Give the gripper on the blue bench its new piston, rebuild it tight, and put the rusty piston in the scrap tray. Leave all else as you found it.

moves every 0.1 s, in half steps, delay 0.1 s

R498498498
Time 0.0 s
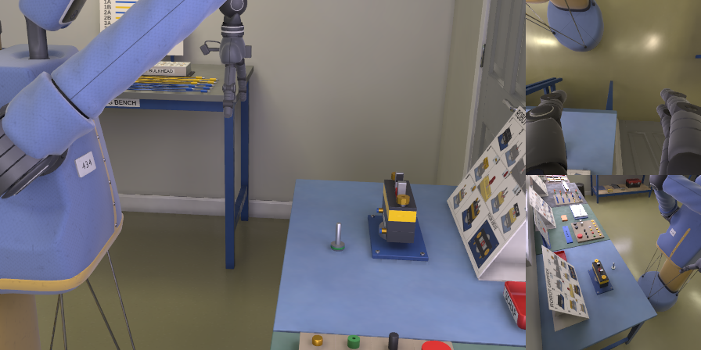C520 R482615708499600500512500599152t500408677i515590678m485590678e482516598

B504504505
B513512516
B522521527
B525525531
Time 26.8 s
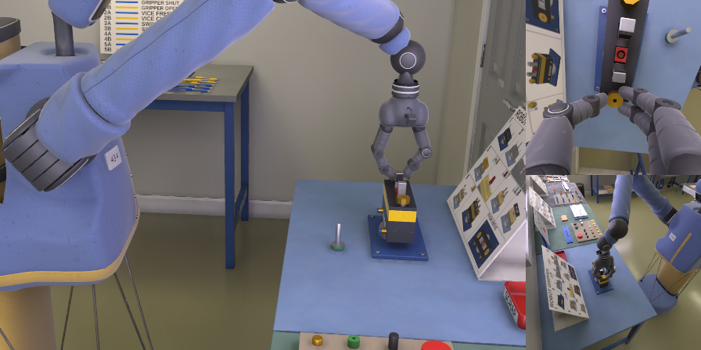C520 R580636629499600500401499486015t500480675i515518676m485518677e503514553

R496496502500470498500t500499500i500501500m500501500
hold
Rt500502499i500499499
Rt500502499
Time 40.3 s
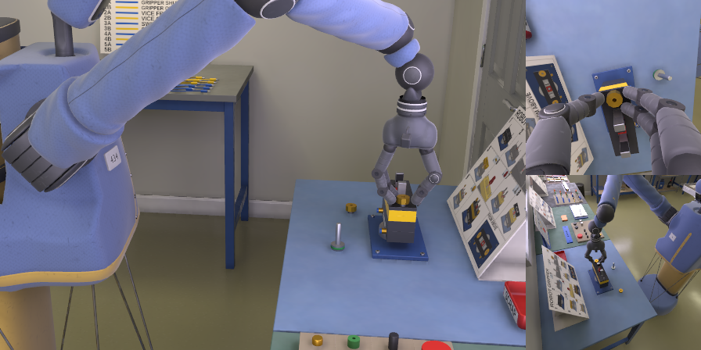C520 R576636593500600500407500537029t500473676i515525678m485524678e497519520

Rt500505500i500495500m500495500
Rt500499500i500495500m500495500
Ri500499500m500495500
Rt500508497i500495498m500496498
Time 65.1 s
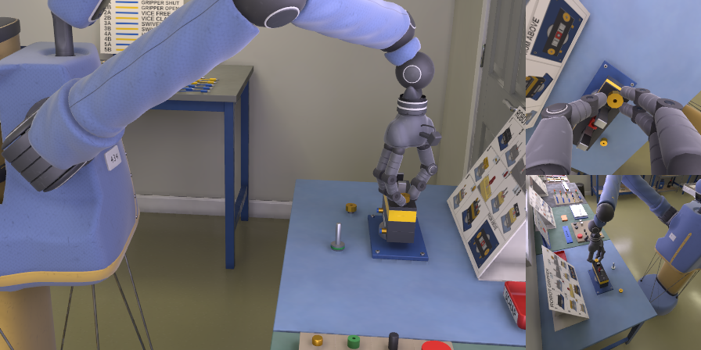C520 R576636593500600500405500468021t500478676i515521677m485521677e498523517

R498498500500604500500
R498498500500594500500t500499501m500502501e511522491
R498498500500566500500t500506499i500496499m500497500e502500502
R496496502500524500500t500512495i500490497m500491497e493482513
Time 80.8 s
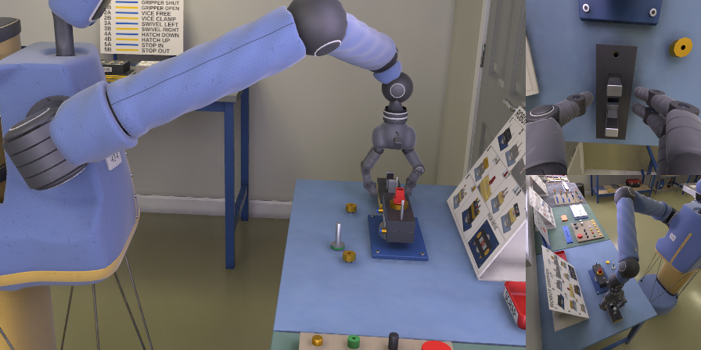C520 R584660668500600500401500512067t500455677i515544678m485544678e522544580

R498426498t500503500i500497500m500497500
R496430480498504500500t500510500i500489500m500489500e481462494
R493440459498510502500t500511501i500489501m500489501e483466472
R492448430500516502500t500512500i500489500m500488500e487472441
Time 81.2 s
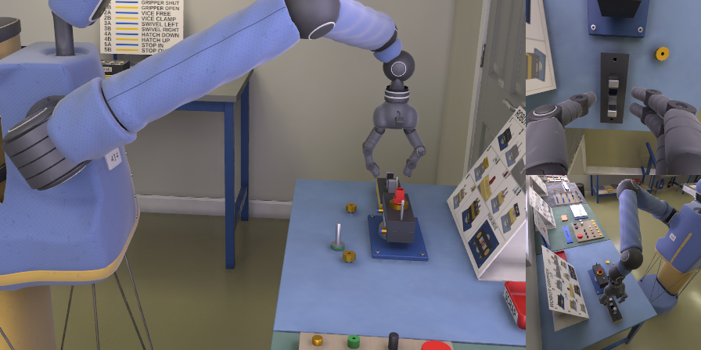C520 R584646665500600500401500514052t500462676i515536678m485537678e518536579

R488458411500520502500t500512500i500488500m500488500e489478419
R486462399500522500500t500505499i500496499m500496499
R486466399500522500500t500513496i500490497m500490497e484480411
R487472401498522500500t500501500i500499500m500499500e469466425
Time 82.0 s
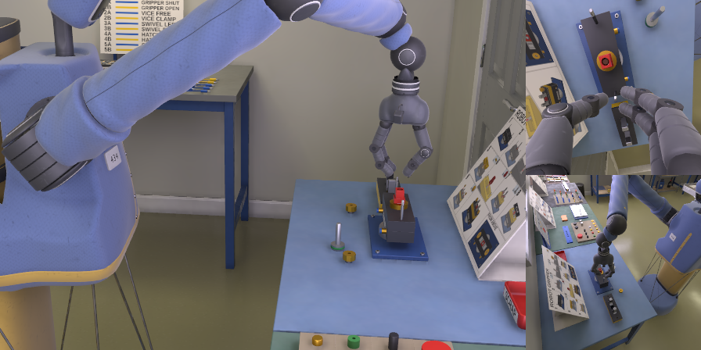C520 R579633621500600501411500546020t500479676i515522678m485521678e506523538

R491494443498514500500t500498501i500500501m500500501
R495498472
Ri500505502m500505502
R498498502
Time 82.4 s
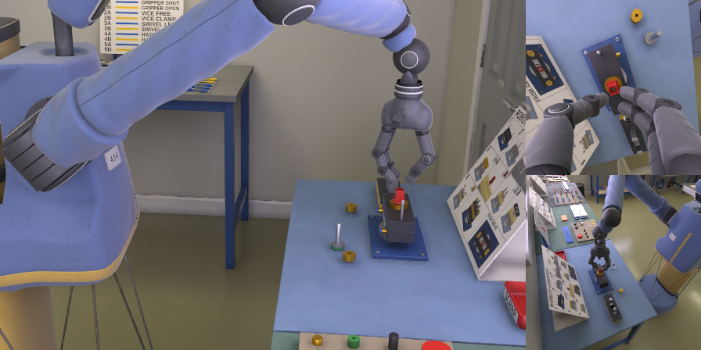C520 R578632613500600501414500551020t500478676i515521678m485521678e505523532

hold
hold
R498516502
R498534502
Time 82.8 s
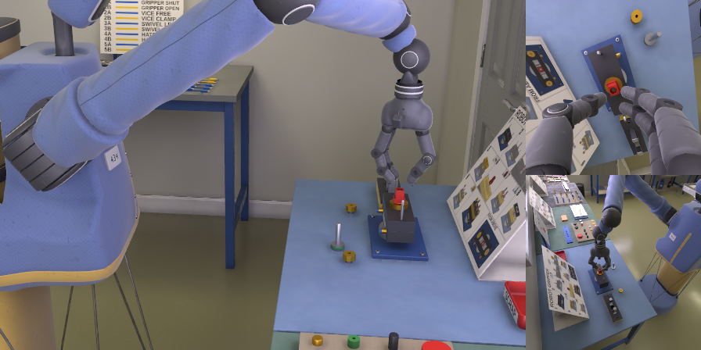C520 R578632613500600500414500551022t500477677i515522678m485521678e504523532

R498534502
R498520502
R496510502
R496506502
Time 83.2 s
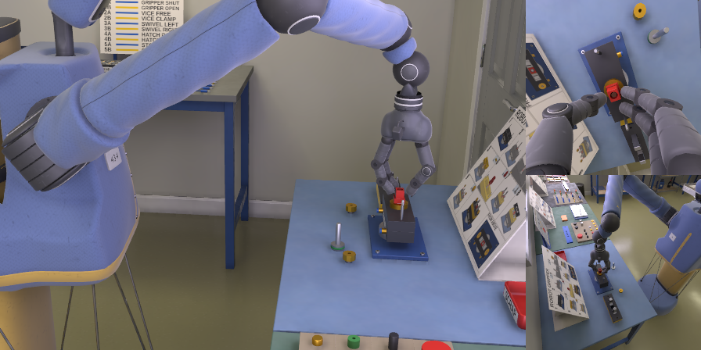C520 R578639613500600500414500551022t500477677i515522678m485521678e507526531

R498502502
R498500502
Rt500504500i500496500m500496500
Rt500505500i500495500m500495500
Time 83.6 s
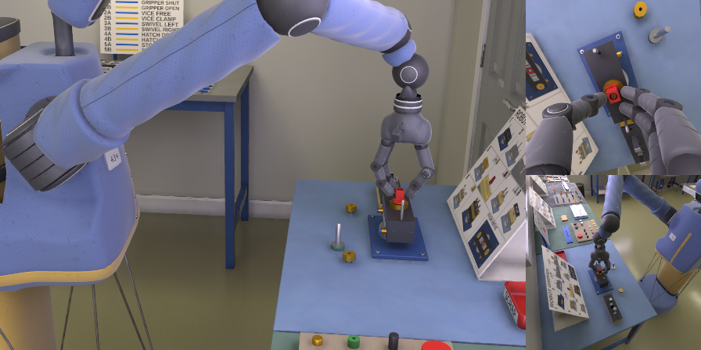C520 R578640613500600500414500551021t500477677i515522678m485521678e507527531

Rt500505500i500495500m500495500
Rt500505500i500495500m500495500
Rt500500499i500498500m500495500
Rt500499500i500500499m500495500
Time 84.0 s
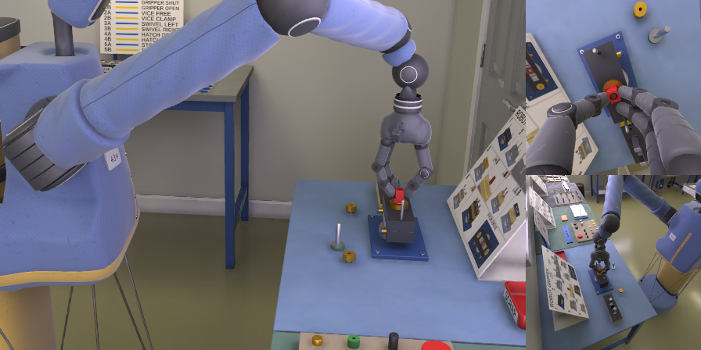C520 R578640613500600500414500551011t500482677i515517679m485514678e507527531

Rm500495500
Rm500495500
Rt500501500i500499500m500499500
Rt500505498i500497499m500498498
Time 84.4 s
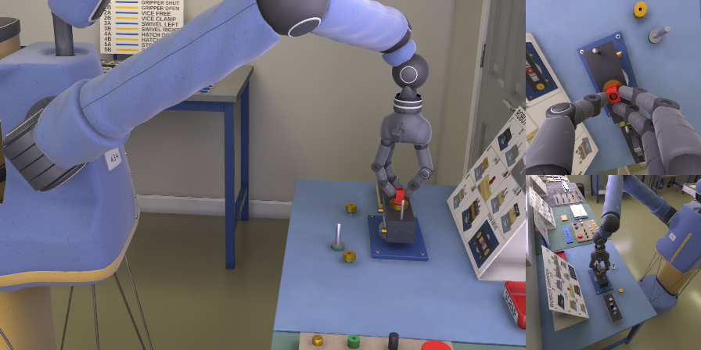C520 R578640613500600500414500551010t500481677i515518678m485509678e507527531

Rt500508498i500494499m500497498
Rt500507497i500494498m500496498
Rt500505498
Rt500505498i500493498
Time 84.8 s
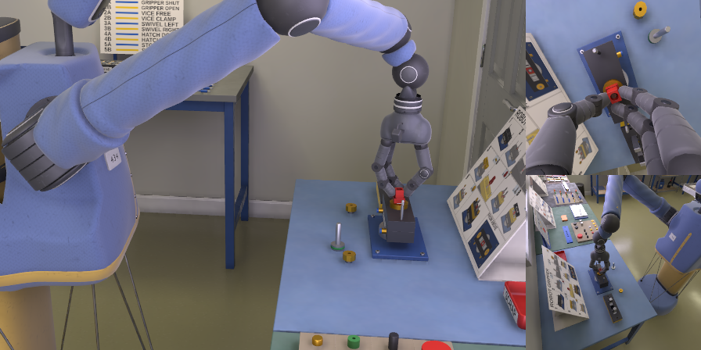C520 R578640613500600500414500551005t500484676i515517678m485506676e507527531

hold
hold
R498492502
R498486502
R498478502
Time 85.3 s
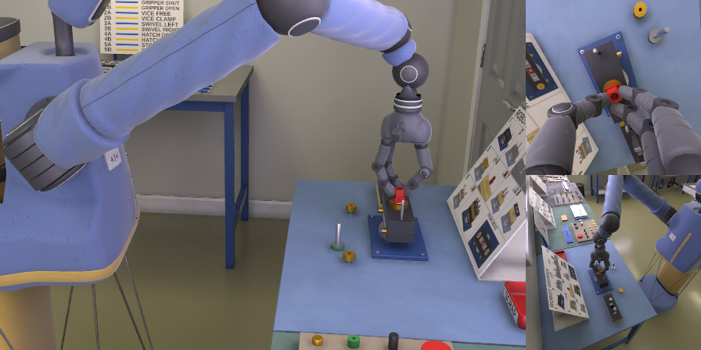C520 R578639613500600500414500551005t500484676i515517678m485506676e507527531

R496474502
R498466502e491484507
R498458498
R496454478
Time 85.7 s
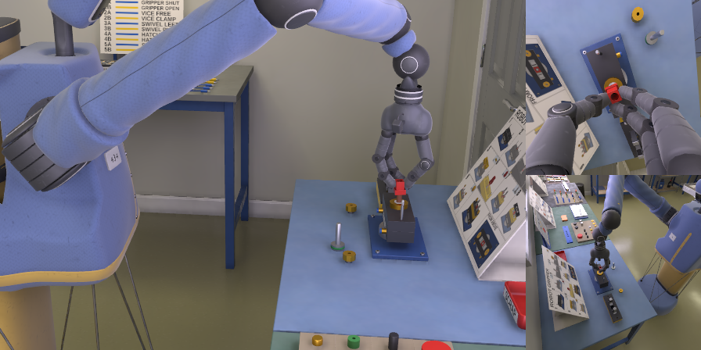C520 R578634613500600500414500551005t500484676i515517678m485506676e505524532

R492458451500502502500
R491474421
R487492405500502502500e472500435
R486514399500504504500e476510430
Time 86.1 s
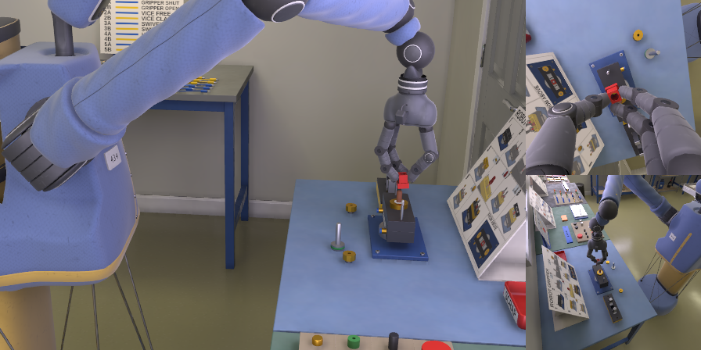C520 R577627600499600501415499552005t500484676i515517678m485506676e500521524

R487534403t500504499i500492497e482522432
R488556417498502502500
R490574429498502502500
R492588447
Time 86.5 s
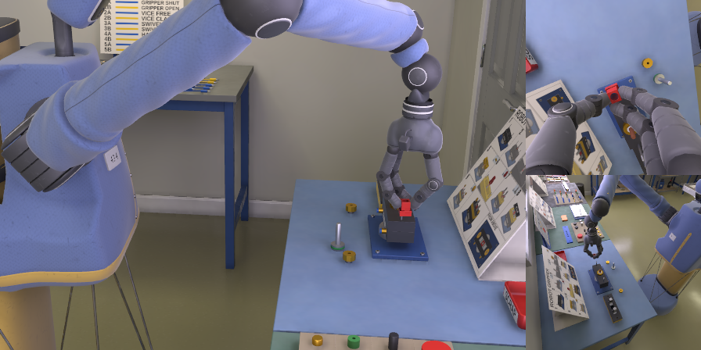C520 R574637580497600501416497554005t500484676i515517678m485506676e495524509

R496592464498502500500e516552468
R496578482e518542484
R495554494e515532490
R496528500e509520493
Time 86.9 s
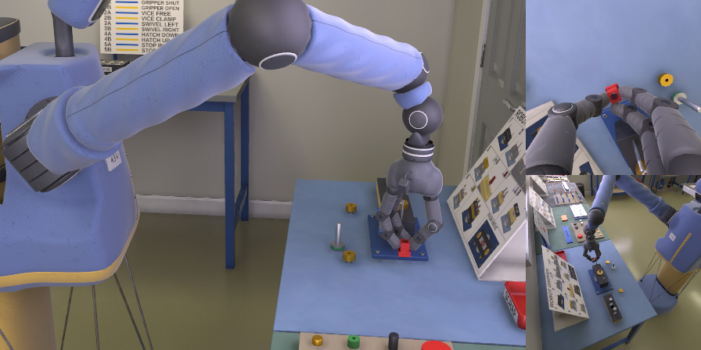C520 R574656573496600500416497555005t500484676i515517678m485506676e499535502

R498508500
hold
hold
hold
R498510504500500502500
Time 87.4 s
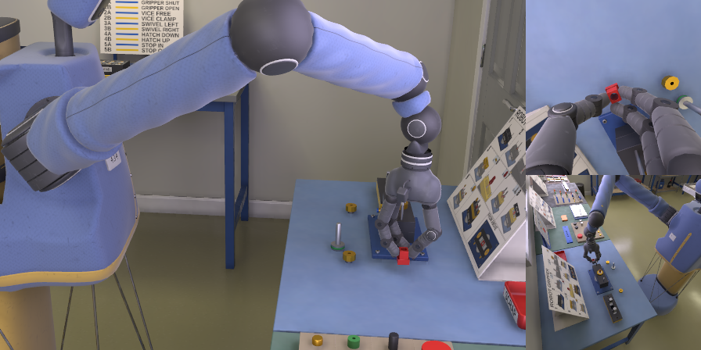C520 R574658573497600500416497555005t500484676i515517678m485506676e499536501

R498524504498502504500
R500524502
R500514502
R498504502
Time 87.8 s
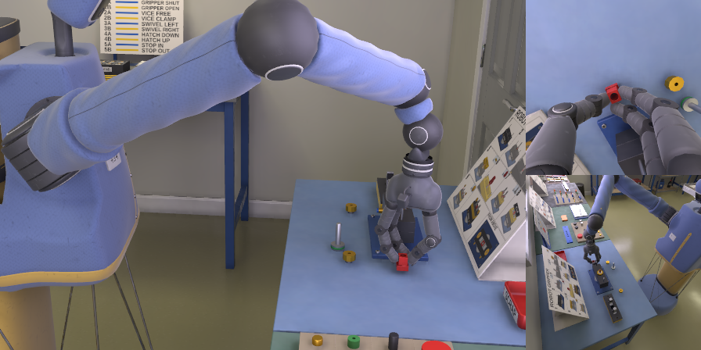C520 R574662573495600500417496555005t500484676i515517678m485506676e501539503

R496502502t500504499i500494498
Rt500501499i500498499
Rt500499500i500501500m500501500
Rt500498500i500502500m500503500
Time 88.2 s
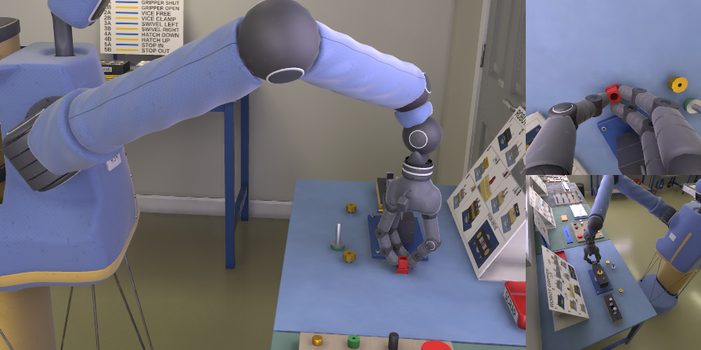C520 R574663573495600500417496555005t500484676i515517678m485506676e501539502

Rt500497500i500503500m500504500
Rt500495500i500504500m500505500
Ri500504500m500511501
Ri500501500m500511502
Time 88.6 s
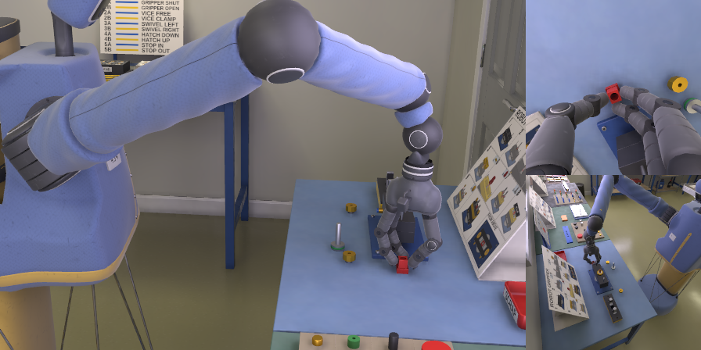C520 R574663573495600500417496555014t500479676i515521678m485510676e501539502

Ri500499500
Rm500504501
hold
hold
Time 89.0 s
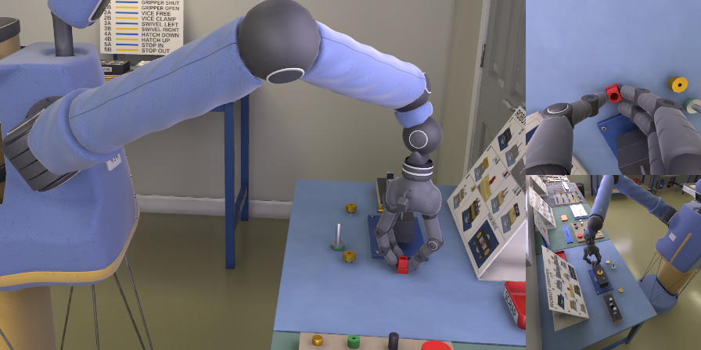C520 R574663573495600500417496555020t500478676i515521678m485520678e501539502

R498488502m500501500
R498478502
R498468502
R498460502t500503500i500497500m500498500
R498444504500498500500t500503499i500497499e487472510
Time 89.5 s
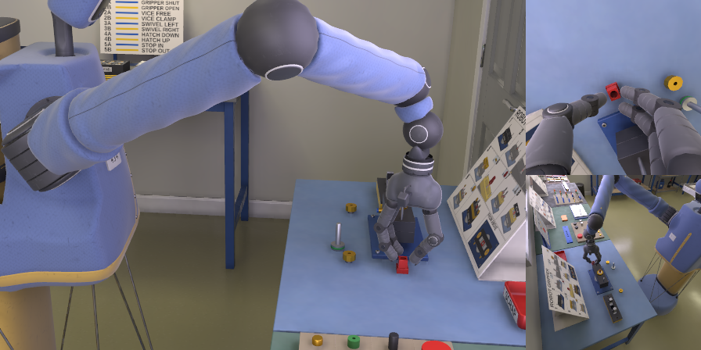C520 R574660573495600500417496555021t500478676i515521678m485521678e500538502

R499432510t500502500i500498500e486462518
R499418524498494500500t500502500i500498500
R501410540498486502500t500499500i500501500m500501500
R505418560498480504500t500502499i500498499m500498499
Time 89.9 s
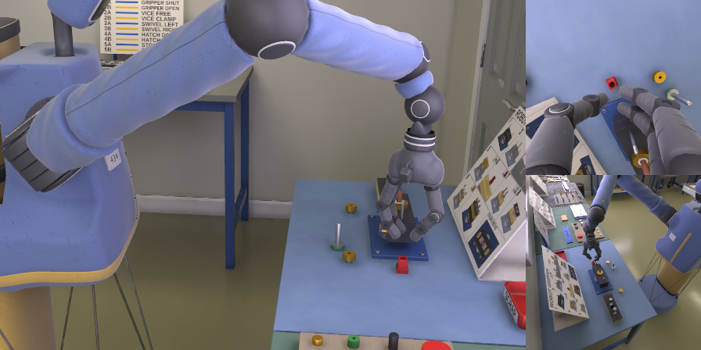C520 R574644576495600500415496552015t500481676i515518678m485519678e497527508

R507434576498476504500t500500501i500500501m500499500
R508454592500472504500t500500501i500500501e522472588
R507472598500468504500m500500501e527478596
R508488602499466506500
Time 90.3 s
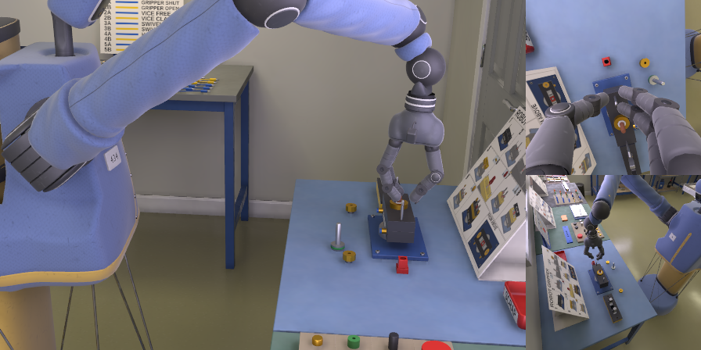C520 R576631593492600498407493535015t500481677i515518679m485518678e500520526

R507500600498468504500
R505510582500474504500
R502512554500482502500
R501506526
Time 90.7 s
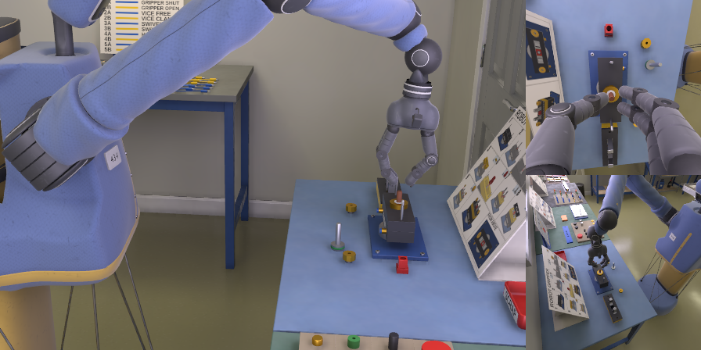C520 R577632610489599496402490516015t500481677i515518679m485518678e505520540

R499502510
R498498502502500500500
hold
hold
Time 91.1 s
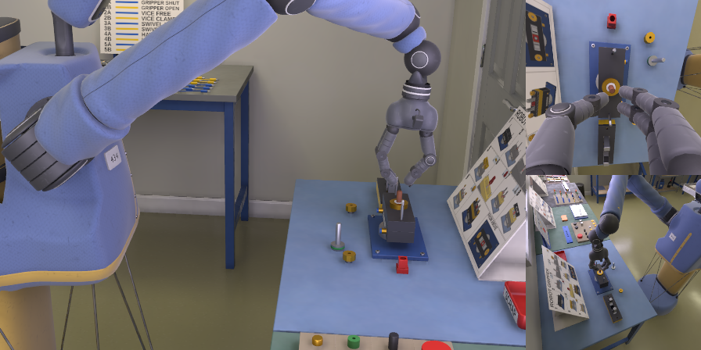C520 R578633613489599496401489512015t500481677i515518679m485518678e506520543

hold
R498518502
R498536502
R498538502
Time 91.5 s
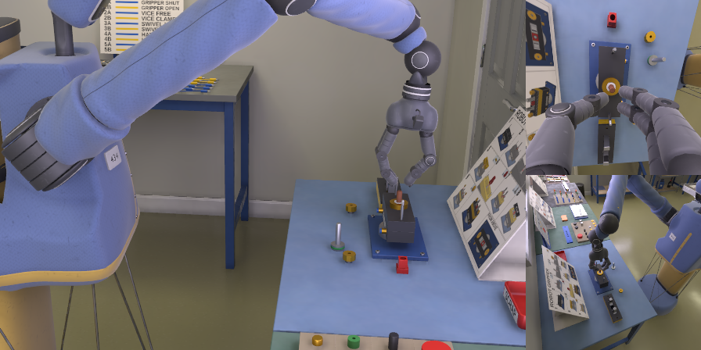C520 R578634613489599496401489512015t500481677i515518679m485518678e507521543

R498524502e508512501
R496512502e504506504
R496506502e506508501
hold
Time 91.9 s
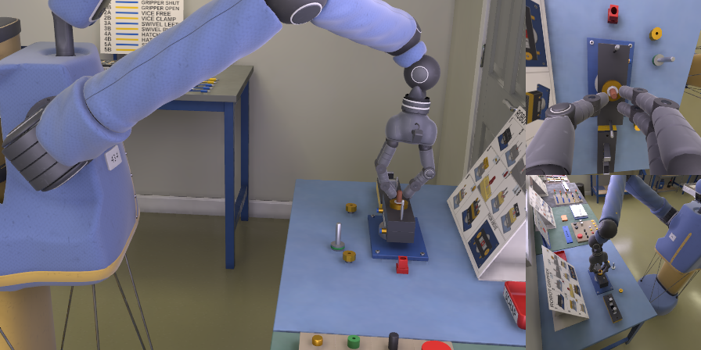C520 R578641613489599496401489512015t500481677i515518679m485518678e509524542

hold
R498498502t500505500i500494500m500496500
Rt500506500m500495500
Rt500506500i500493500m500495500
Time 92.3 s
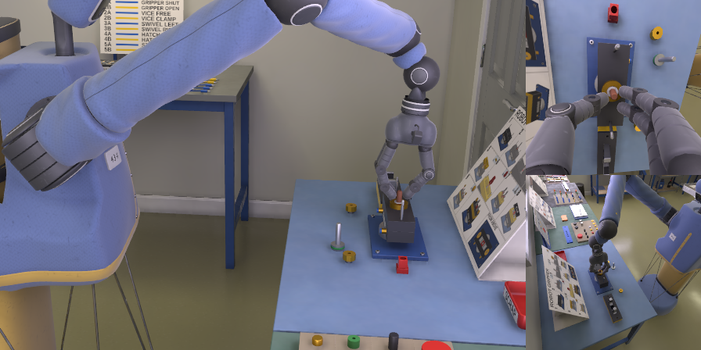C520 R578642613489599496401489512010t500483677i515516679m485516678e509524542

Rt500506500i500493499m500495500
Rt500501500i500498499m500495500
Rt500500499m500494500
Rt500505498i500495498m500499499
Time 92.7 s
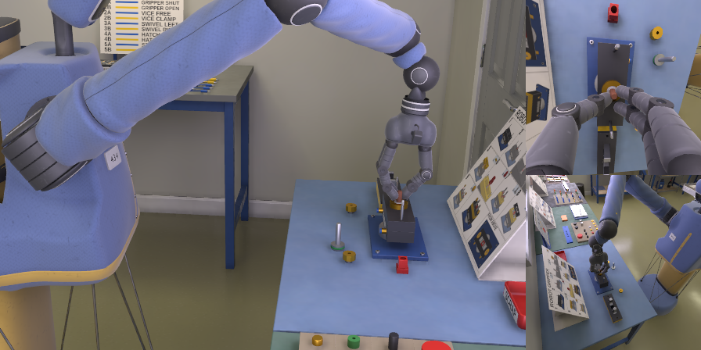C520 R578642613489599496401489512003t500486678i515513679m485510678e509524542

Rt500509497i500492497m500498498
Rt500512495i500489496m500496497
Ri500488496
Rt500510496
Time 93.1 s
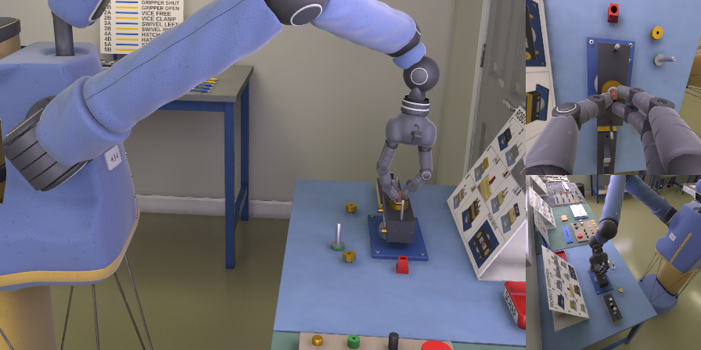C520 R578642613489599496401489512000t500488677i515513679m485507676e509524542

hold
hold
R498492502
R498486502
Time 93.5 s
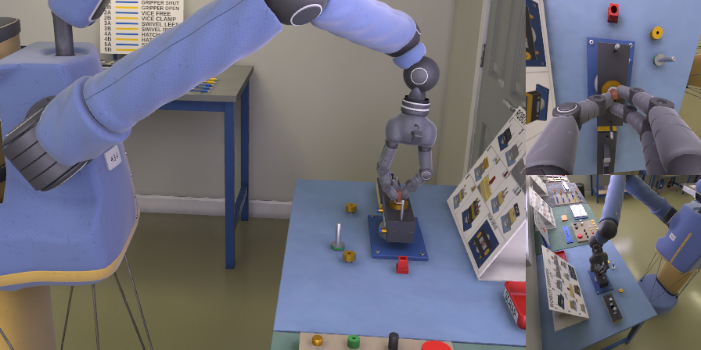C520 R578642613489599496401489512000t500489677i515514679m485505675e509524542

R498478502
R496474502
R496466502
R494458503i500486495
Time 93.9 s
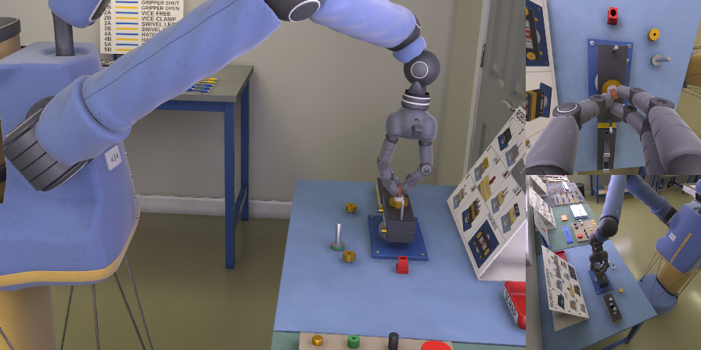C520 R577637613489599496401489512000t500489677i515514680m485505675e507522543

R478460504
R457472507
R435496510
R421518511500500502500e494506464
